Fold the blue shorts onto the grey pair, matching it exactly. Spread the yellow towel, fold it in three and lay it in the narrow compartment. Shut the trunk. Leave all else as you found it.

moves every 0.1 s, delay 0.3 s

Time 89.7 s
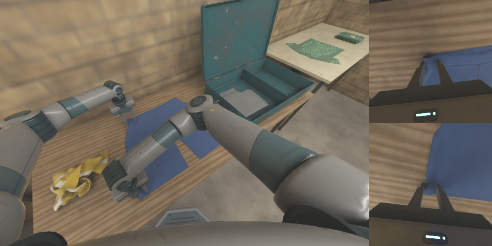C553 R455683283503600502582497558038e522595328 L419682386502600502582497558037e386593309 E495552

R505501502 L505502502
R505501502500500500494 L505501502500501501493
R505502502 L505501502
R505502502500500500492 L504502501500500501494
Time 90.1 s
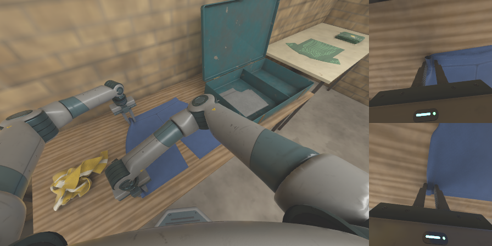C553 R456683283502600502582497557024e522595329 L420682387503600502582497558024e387593309 E495552

R505502502 L504501501
R506502503500500500493 L504502501500500500495
R506501503500500500493 L504502502500500500500
R506502503500500500494 L504502502
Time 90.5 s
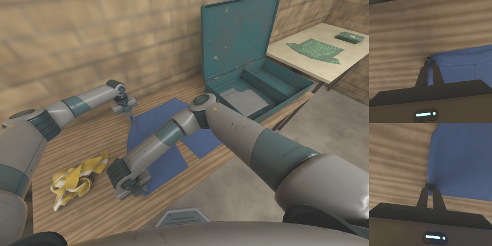C553 R457682284502600502582497557014e523594329 L421682388502600502582497557012e388593310 E495552

R505502503500500500494 L504501502
R504502502500500500495 L505501502
R503501501
hold
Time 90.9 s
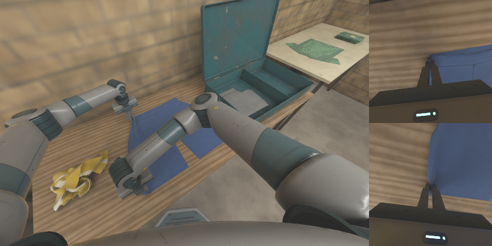C553 R459682285502600502582497558009e525594330 L422682388502600502582497557006e389593311 E495552

hold
hold
hold
R504498501 L502500500
